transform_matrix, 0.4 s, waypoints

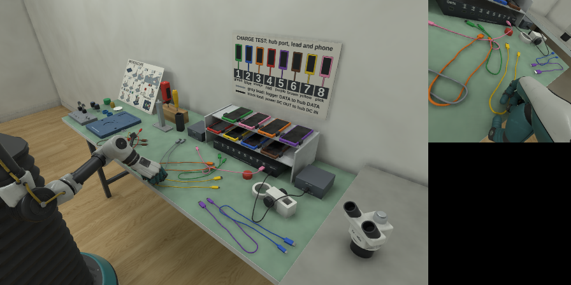R 386 -412 758, 13 4 -99, 25 -97 0, 13, tips 18 27 107, 17 67 108, 6 43 74, -10 41 65, -21 39 60. Base. Camera -262 -978 1442, 78 35 -52, 39 -92 -4
matrix: 0.958 0.252 0.135 0.386 0.249 -0.968 0.040 -0.412 0.141 -0.005 -0.990 0.758; gripper: 0.013; thumb: 0.018 0.027 0.107; index: 0.017 0.067 0.108; middle: 0.006 0.043 0.074; ring: -0.010 0.041 0.065; little: -0.021 0.039 0.060
base: 0.000 0.000 0.000

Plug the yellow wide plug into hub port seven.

matrix: 0.958 0.252 0.135 0.372 0.249 -0.968 0.039 -0.415 0.140 -0.004 -0.990 0.815; index: 0.018 0.067 0.108
